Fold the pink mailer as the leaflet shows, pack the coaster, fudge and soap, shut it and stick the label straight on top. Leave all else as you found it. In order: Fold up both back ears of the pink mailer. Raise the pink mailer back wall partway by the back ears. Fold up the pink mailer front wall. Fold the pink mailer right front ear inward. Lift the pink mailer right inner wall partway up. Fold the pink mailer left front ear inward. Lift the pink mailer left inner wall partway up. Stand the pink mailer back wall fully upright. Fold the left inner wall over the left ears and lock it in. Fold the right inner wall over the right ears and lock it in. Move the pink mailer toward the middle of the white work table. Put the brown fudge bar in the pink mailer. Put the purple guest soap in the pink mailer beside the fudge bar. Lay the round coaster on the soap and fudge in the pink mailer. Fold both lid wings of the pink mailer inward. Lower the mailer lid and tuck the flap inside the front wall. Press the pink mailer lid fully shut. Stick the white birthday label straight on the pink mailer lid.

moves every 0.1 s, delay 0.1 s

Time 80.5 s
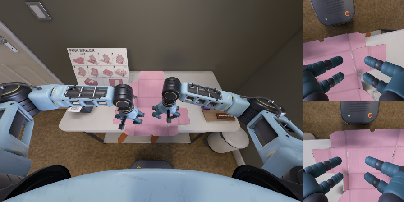C555 R519629317500600499400500501042t519471614i519529613m481529613r481471613e593579294 L474630310494600507404493527036t519526611i519474611m481474611r481526611e402563293 E500555

R490508521501499500500t500492506i500508506m500508506r500492506 L515519483511547511500e524501515
R490508521 L515519484511547511500
R490509522t500495505i500507507m500506507r500494507 L515519484511547511500m500499501
R491509522t500497505i500504506r500496506 L515520484511547510500
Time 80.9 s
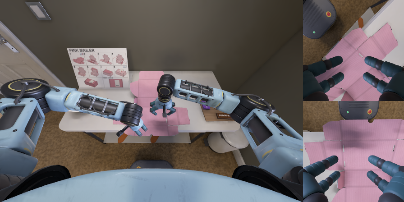C555 R516632325500600500400500500058t519462620i519537619m481537619r481463619e587580296 L479637305490596525435475572038t519527612i519473611m481474611r481527611e410564298 E500555

R490509522t500497506i500505508m500504508r500495508 L514521484511546510500
R490508521t500496507i500503507m500504507r500496507 L512523486510542509500
R490509520t500496506i500505507m500505507r500495507 L510526488509536508500
R492511519t500496506 L507534492508524506500
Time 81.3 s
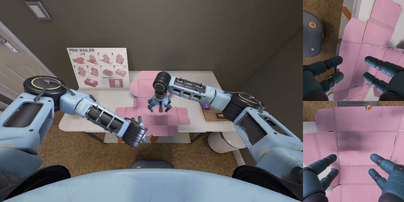C555 R512635333500600499400500500068t519458627i519542627m481542627r481457628e581580299 L484645301497591541484459590038t519527612i519473611m481473612r481527611e419565302 E500555

R493515516t500496503i500504503m500504503r500496503 L504542496507512503500
R494524512 L502544501506503501500
R496534508t500496500i500504500m500504500r500497500 L501540505505500500500
R498542504m500503500 L500527513
